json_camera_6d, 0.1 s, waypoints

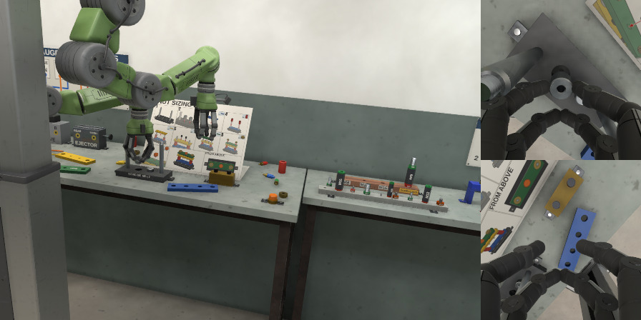R -127 -88 1310, -7 95 29, 40 30 -86, 33, tips 18 -24 146, 18 24 146, -18 4 146, -18 -7 146. L -368 -8 1375, -7 95 29, 87 -9 49, 20, tips 18 18 146, 18 -19 146, -18 -6 146, -18 6 146. Base. Camera 499, 7 -95 -30
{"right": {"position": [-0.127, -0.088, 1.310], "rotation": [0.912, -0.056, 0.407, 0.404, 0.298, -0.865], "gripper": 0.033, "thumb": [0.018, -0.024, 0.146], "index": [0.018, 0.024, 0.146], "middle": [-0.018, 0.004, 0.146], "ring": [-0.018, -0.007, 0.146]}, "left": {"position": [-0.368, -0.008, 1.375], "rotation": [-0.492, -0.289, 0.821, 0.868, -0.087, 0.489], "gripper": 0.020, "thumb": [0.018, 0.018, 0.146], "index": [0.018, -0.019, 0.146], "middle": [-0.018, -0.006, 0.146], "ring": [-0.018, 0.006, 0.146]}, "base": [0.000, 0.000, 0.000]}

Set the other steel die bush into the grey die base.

{"right": {"position": [-0.127, -0.088, 1.310], "rotation": [0.909, -0.059, 0.413, 0.411, 0.299, -0.861], "gripper": 0.034, "thumb": [0.018, -0.025, 0.146], "index": [0.018, 0.025, 0.147], "middle": [-0.018, -0.009, 0.139], "ring": [-0.018, 0.007, 0.139]}, "left": {"position": [-0.371, 0.017, 1.384], "rotation": [-0.493, -0.289, 0.821, 0.867, -0.087, 0.490], "gripper": 0.005, "thumb": [0.018, 0.009, 0.142], "index": [0.018, -0.005, 0.140], "middle": [-0.018, 0.006, 0.139], "ring": [-0.018, -0.006, 0.139]}, "base": [0.000, 0.000, 0.000]}
